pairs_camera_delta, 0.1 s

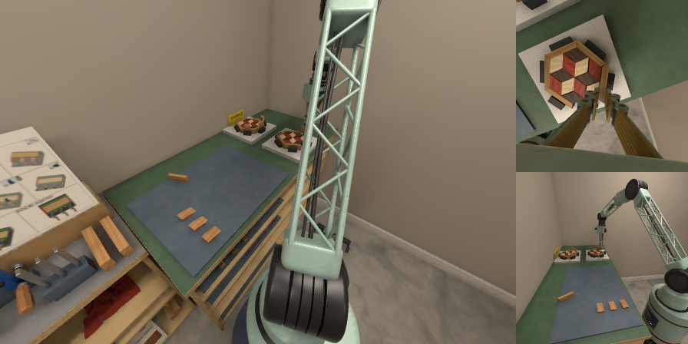R 308 -271 1038, 0 76 66, 93 -24 28, 15. Base. Head -52 41. Camera 601, 0 -75 -66

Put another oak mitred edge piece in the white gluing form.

position x=+0 y=+10 z=+9 rotation rx=+0.0 ry=-0.3 rz=+0.2 grip=-5 | base forward=+0 left=+0 turn_left=+0.0
